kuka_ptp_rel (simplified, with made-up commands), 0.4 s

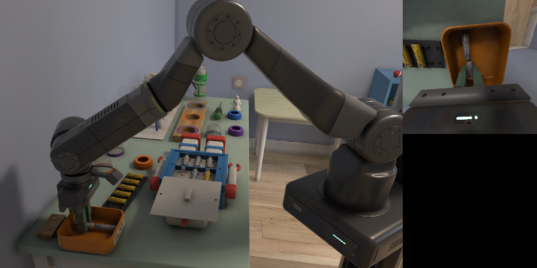R joints 21 66 57 0 57 18, 646 -289 20, 0 0 -100, 62 78 1, 13. Torso joints 430. Base. Camera 776 386 585, -49 -75 -45, -85 53 4

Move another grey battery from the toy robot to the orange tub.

PTP_REL {A1 -0.10, A2 0.00, A3 0.16, A4 -0.54, A5 -0.26, A6 0.38}
GRIP(23.4)
